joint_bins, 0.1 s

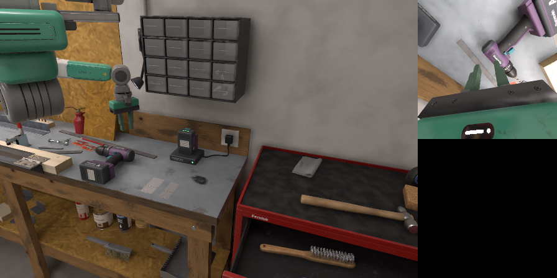R joints -97 94 97 118 -91 -82 -115, 325 272 163, 0 0 -100, -100 -7 0, 30. Torso joints 398. Base. Camera -44 -753 585, 57 71 -41, 79 -62 2

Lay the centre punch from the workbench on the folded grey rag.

128 128 128 128 128 128 128 69 128 116 148 136
